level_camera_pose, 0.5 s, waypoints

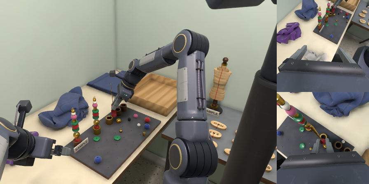R -98 593 872, -49 87 -6, -11 0 99, 18. L -245 461 452, 9 76 65, 99 0 -14, 110. Camera 1489, 2 51 86, 100 -3 0
R475648468451587494489500599018 L439615363509576565599500486110

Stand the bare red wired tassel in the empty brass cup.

R470649468451587495489500599013
